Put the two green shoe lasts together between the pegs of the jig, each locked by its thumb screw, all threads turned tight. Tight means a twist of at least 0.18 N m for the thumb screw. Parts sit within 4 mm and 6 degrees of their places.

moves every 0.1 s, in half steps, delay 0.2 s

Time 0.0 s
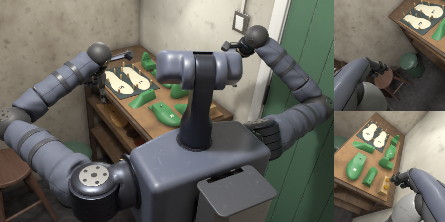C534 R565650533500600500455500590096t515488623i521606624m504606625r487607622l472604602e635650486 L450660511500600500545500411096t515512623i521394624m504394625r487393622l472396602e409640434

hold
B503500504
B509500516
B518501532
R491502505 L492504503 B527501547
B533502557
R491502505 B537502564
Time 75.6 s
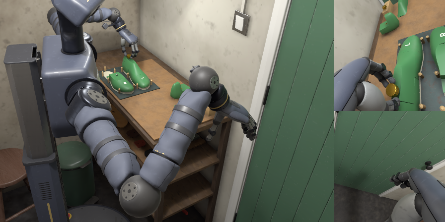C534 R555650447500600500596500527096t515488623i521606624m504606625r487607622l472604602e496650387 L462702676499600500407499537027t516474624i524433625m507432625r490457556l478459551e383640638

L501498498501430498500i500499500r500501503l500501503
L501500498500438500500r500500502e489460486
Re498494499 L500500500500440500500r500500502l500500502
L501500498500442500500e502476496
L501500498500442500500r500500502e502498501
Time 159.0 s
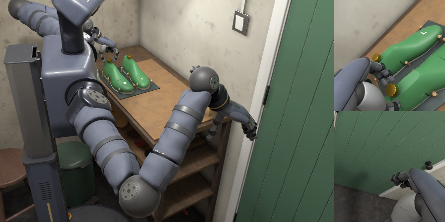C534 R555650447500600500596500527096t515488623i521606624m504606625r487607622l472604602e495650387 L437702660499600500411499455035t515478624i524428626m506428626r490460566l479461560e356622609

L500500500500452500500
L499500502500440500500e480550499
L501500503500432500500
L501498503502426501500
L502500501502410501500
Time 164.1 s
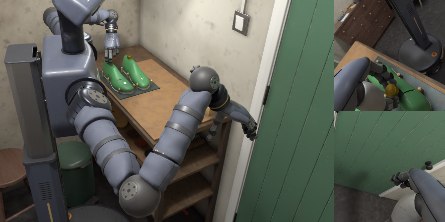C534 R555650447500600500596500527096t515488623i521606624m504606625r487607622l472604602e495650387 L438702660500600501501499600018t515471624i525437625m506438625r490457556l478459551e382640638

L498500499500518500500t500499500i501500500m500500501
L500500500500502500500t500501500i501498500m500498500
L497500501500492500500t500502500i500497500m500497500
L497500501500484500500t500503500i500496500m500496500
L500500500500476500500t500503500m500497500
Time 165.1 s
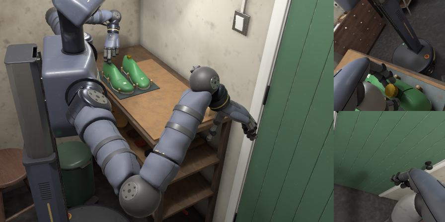C534 R555650447500600500596500527096t515488623i521606624m504606625r487607622l472604602e496650387 L438702660500600500494500600028t515475624i525432626m506432625r490457556l478459551e381641637

L498500499501388498500r500500503l500500503
L498500499501388498500r500500502l500500502
L499500497501390498500r500500502l500500502
L501498498501398498500r500500502
L501498498501408498500r500500502
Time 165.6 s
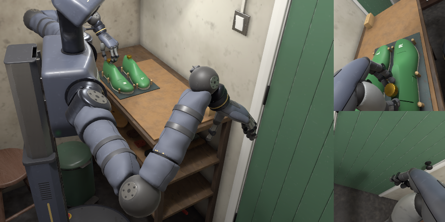C534 R555650447500600500596500527096t515488623i521606624m504606625r487607622l472604602e496650387 L437702660499600500410499543030t515475624i524431626m506431625r490459563l478460557e362638621

L501500498500418500500l500500501
L501500498500438500500r500501501
L503500499501460498500
L502500501501468498500
L500500500502470501500
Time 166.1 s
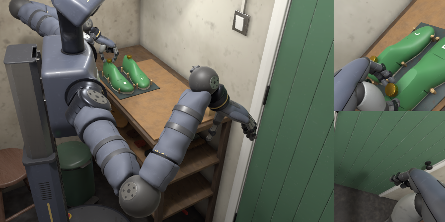C534 R555650447500600500596500527096t515488623i521606624m504606625r487607622l472604602e496650387 L437702660499600499407499464030t515475624i524431626m506431625r490459566l478461559e357620610

L500500500502470501500e545430509
L502500496498472499500
L501500498498472499500e488512496
L497500501500460500500
L497500501500442500500
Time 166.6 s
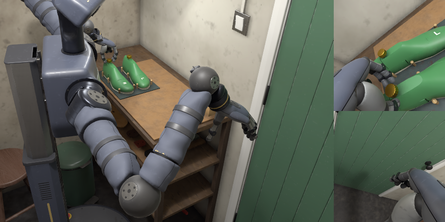C534 R555650447500600500596500527096t515488623i521606624m504606625r487607622l472604602e496650387 L438702659500600500421500439030t515475624i524431626m506431625r490460566l478461559e366604612

L499500502500428500500
L504500502500414500500
L504500502500400500500
L502500501502392501500
L502500501501388503500
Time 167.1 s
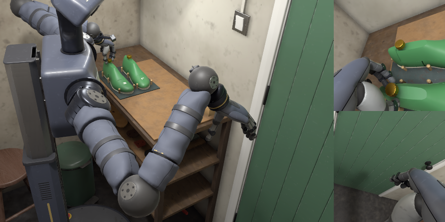C534 R555650447500600500596500527096t515488623i521606624m504606625r487607622l472604602e495650387 L437702659500600499468499405030t515475624i524431626m506431625r490460566l478461559e358622613

L500500500499400502500
L501502498499424502500
L501502498499452502500
L499500497497480501500
hold
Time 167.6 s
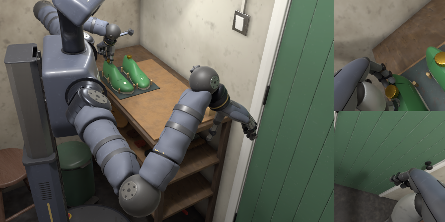C534 R555650447500600500596500527096t515488623i521606624m504606625r487607622l472604602e495650387 L438702660501600501557500418030t515475624i524431626m506431625r490460566l478461559e374632632

L498500499499500502500
hold
hold
L503500499500504500500t500495500i500506500m500505500
L501500498500506500500
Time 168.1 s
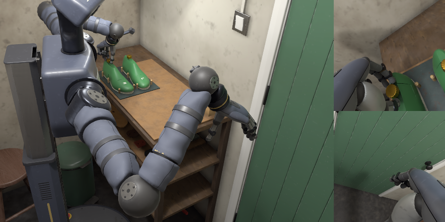C534 R555650447500600500596500527096t515488623i521606624m504606625r487607622l472604602e495650387 L438702660500600500564500423030t515475624i524431626m506431625r490460566l478461559e377633634

L501500498i500506500m500505500
Lt500496500i500504500m500505500
Lt500500499i500502499m500501500
L500500500500504500500t501494498i499505498m500503498r500500499l501500499
L500502500500522500500t501488496i499507497m500505497r500500497l501500497
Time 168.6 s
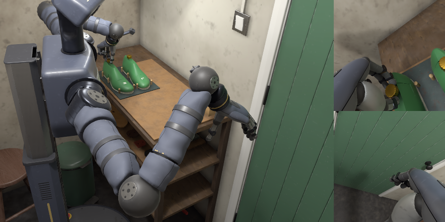C534 R555650447500600500596500527096t515488623i521606624m504606625r487607622l472604602e495650387 L438702660500600500562500422021t515472625i524436626m506436626r490460566l478461559e377633634

L500502500500544500500t502484496i498509498m500507497
L498500499500572500500t501485496m500506498r500500497
L498500499498598499500r500500497l500500498e427464426
L498500499498608499500l500500498
L498502499501608498500i499509497r500500497l501499498
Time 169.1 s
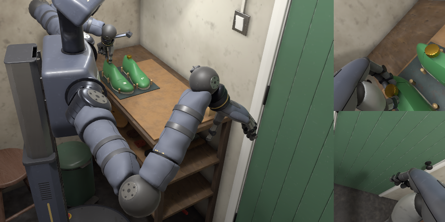C534 R555650447500600500596500527096t515488623i521606624m504606625r487607622l472604602e495650387 L438702660500600500523500403019t515470624i524437626m506437625r490460563l479461557e370628628

L498502499501596498500r500500497l501499498
L499502497498584499500
L501502498498572499500r500499497l500500498
L500500500501548498500
L500502500500528500500e536456509
